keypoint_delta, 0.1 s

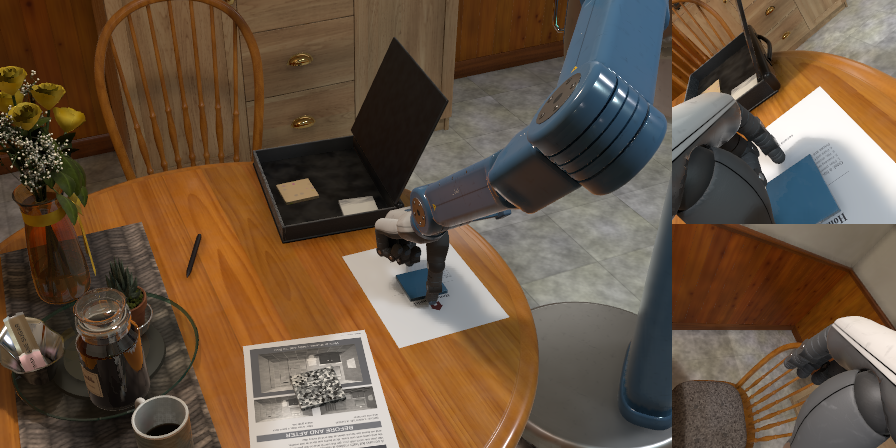R -196 522 1805, 0 100 0, -92 0 39, 136, tips 21 -15 175, 30 148 177, 6 149 178, -18 150 173, -40 147 146. L 134 996 1233, 0 100 2, 30 1 -95, 60, tips 21 -10 176, 21 -121 178, 9 -62 105, -14 -57 93, -30 -55 84. Camera 1022, -1 58 82, 100 2 0

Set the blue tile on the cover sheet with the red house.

R500500500500500501500500501 L500499500498501504501501496t500497500i500501500m500500500r500500500l500500501
